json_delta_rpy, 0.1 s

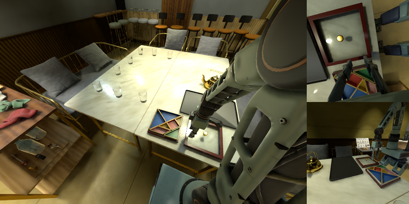R 341 59 100, 0 0 -100, -100 -5 0, 44. Base. Camera -7 165 677, 62 26 -74, 38 -92 0

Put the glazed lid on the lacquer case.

{"arm": {"position": {"x": 10.5, "y": -18.6, "z": -0.2}, "rotation": {"roll": 0.1, "pitch": 0.1, "yaw": 0.0}}}
